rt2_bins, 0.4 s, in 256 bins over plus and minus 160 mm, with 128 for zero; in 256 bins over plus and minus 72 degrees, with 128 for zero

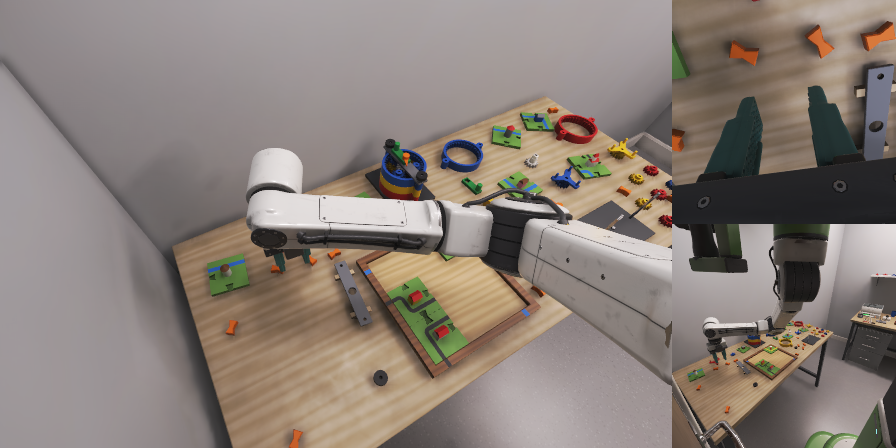R 803 -2 84, 0 -1 -100, -33 -94 1, 39. Base. Head -41 54. Camera 498 148 658, 44 -38 -81, -65 -76 0

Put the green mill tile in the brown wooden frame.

0 187 183 128 127 124 124 149 128 128 128 128 128
